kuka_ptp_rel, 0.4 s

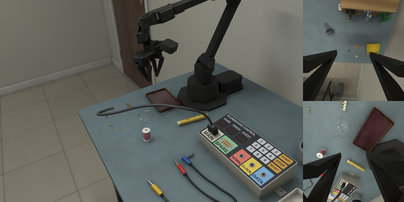R joints -13 -25 128 6 80 -134, 269 -494 157, -2 12 -99, -87 -49 -4, 50. L joints 1 -4 99 -1 85 1, 396 470 201, -1 2 -100, 0 100 2, 66. Camera 639 284 618, -34 -76 -55, -88 46 -9

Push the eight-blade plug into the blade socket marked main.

END
